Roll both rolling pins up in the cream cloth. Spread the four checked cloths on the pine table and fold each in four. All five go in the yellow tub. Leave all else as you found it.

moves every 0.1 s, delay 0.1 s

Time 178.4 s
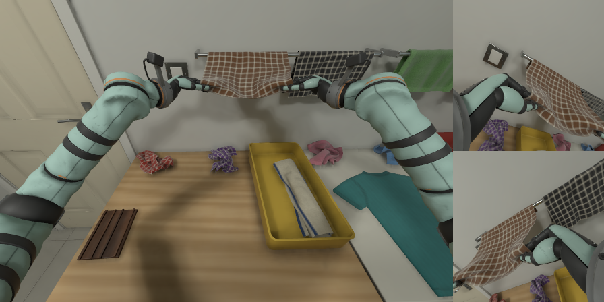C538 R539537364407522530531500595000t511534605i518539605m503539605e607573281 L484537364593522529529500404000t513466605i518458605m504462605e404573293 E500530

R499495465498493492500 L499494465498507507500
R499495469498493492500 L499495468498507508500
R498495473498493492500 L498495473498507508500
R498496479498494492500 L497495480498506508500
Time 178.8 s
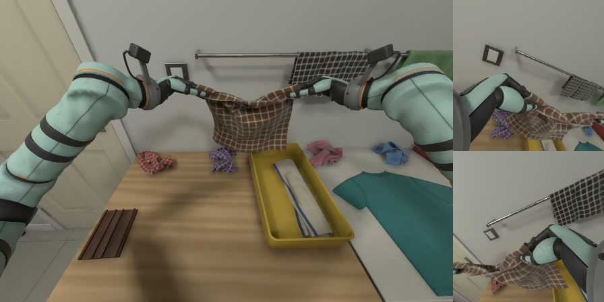C538 R539536350408533520521499598000t511534605i518539605m503539605e614568275 L484536350592534519520501402000t513466605i518458605m504462605e397568291 E500530

R497497486498494492500 L497497486498506508500
R493499494499494491500 L494500493499506508500
R488503499499494491500 L489503499499506509500
R482508501499494491500 L482508502499506509500
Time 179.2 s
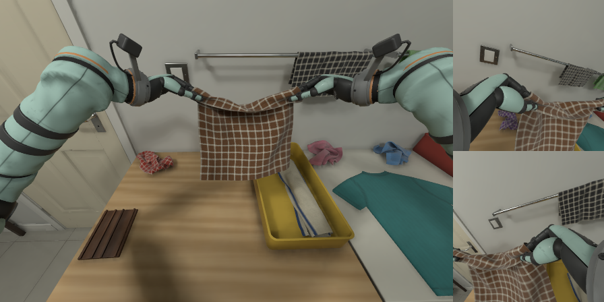C538 R536537345412546511512499599000t511535605i518539605m503539605e616562274 L481537345588546510511500401000t513466605i518458605m504463605e393562289 E500530

R476512502499494491500 L476512502499506509500
R472515502499495491500 L473515502499505509500
R471517502500495491500 L473517503500505509500
R474517503500496492500 L475517503500504508500
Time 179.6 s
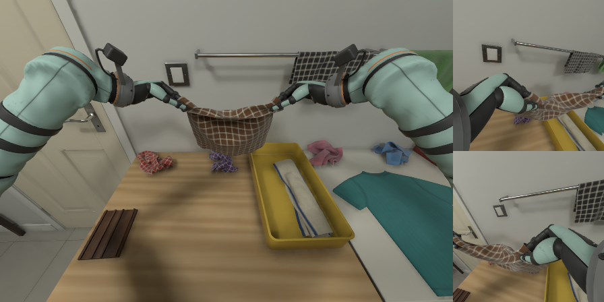C538 R526544346418557503504500600000t511535605i518539605m503539605e610560281 L471543346582557502502500400000t513466605i518458605m504463605e388561285 E500530

R477516504500498493500 L478516503500502508500
R480514504500499493500 L482514504500501508500
R484513505500499493500 L484513506500501507500
R485513508501500494500 L486513508500500506500
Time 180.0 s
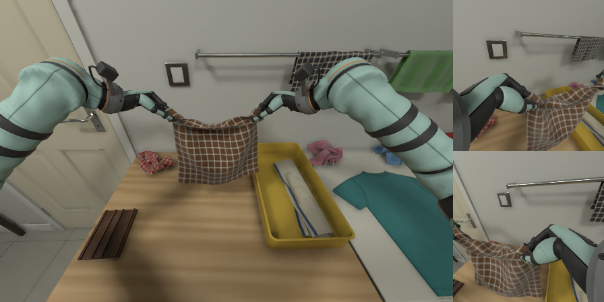C538 R516551348425566500500500600000t511535605i518539605m503539605e603561287 L462551349575567499499500400000t512466605i518458606m504463605e384562281 E500530

R486512510501500495500 L487513510500500506500e503507502
R487512512500500495500 L488513512500500505500
R488513514500500495500 L489513514500500505500
R489513515500500495500 L489513515500500505500
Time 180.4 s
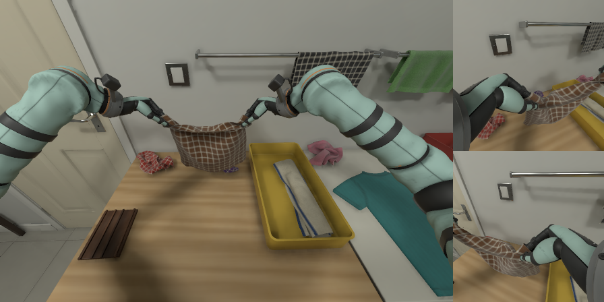C538 R510558354431572500500500600000t511535605i518539605m503539605e596561292 L455558354569572499498500400000t512466605i518458606m504463604e385565281 E500530

R490512515500501496500 L491512515500499504500
R493509512501501497500 L494509512500499503500
R496506508501501498500 L496506508500499503500
R499503503 L499502504
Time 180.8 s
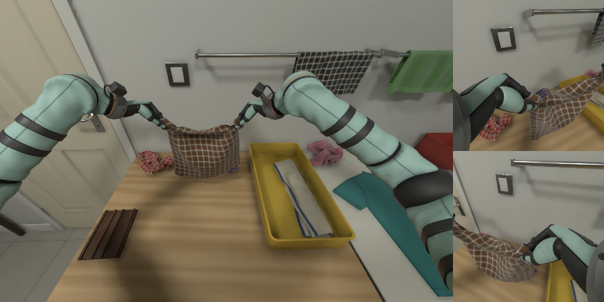C538 R507564360435576500500500600000t511535605i518539605m503539605e590562295 L452564360565576499499499400000t512466605i518458606m504463604e387566282 E500530

R500500500
R501498499500500500500 L501498498501500500500
hold
hold
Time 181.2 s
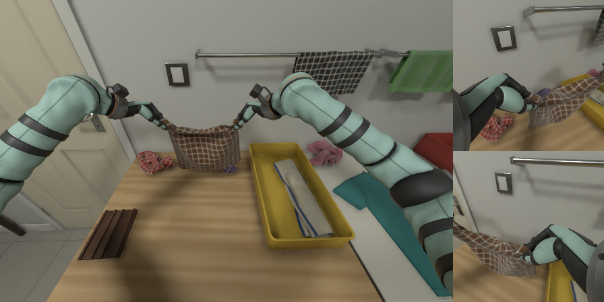C538 R506564361436577500501500600000t511535605i518539605m503539605e589562296 L451564361564577500499500400000t512466605i518458606m504463604e387566283 E500530

hold
hold
L501498499
R502499499 L502498499
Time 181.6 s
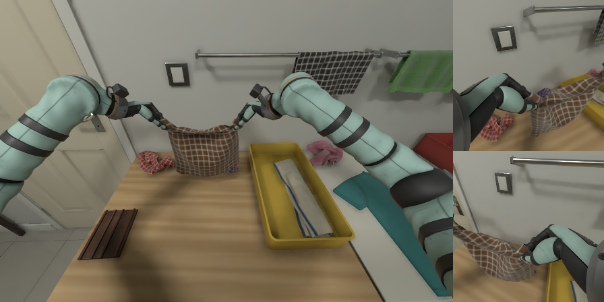C538 R506564361436577501501500600000t511535605i518539605m503539605e589562296 L451564361564577500499500400000t512466605i518458606m504463604e387566283 E500530

hold
R501498499
hold
hold
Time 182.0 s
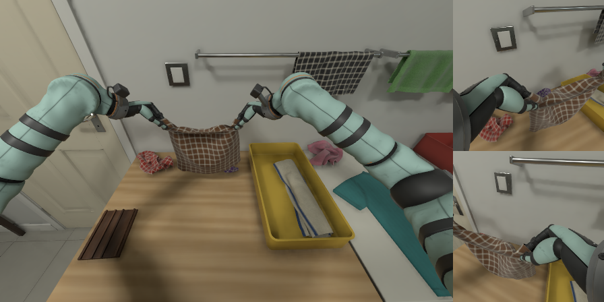C538 R507564361436577501501500600000t511535605i518539605m503539605e589562296 L452564362564577500499500400000t512466605i518458606m504463604e387566283 E500530

hold
hold
hold
hold
